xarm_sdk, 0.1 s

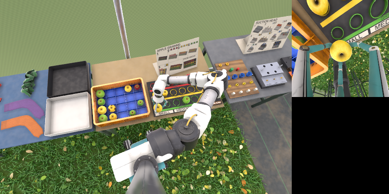R 308 -255 94, -20 4 -98, -93 -31 18, 68, tips 0 -38 198, 35 21 199, -36 21 199. Base. Camera 28 -31 1253, 33 -14 -93, -39 -92 0
arm.set_servo_cartesian([308.3, -254.7, 94.3, 169.9, 5.9, -72.6])
arm.set_gripper_position(330)
arm.move_thumb(0.0, -38.4, 198.0)
arm.move_index(35.2, 20.6, 199.1)
arm.move_middle(-36.1, 21.1, 199.1)
base.move(0.0, 0.0, 0.0)

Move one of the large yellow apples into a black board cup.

arm.set_servo_cartesian([311.8, -277.7, 108.2, 169.6, 6.0, -72.6])
arm.set_gripper_position(258)
arm.move_thumb(0.0, -14.7, 192.4)
arm.move_index(1.3, 0.8, 188.3)
arm.move_middle(-1.1, 1.2, 188.3)
base.move(0.0, 0.1, 0.0)
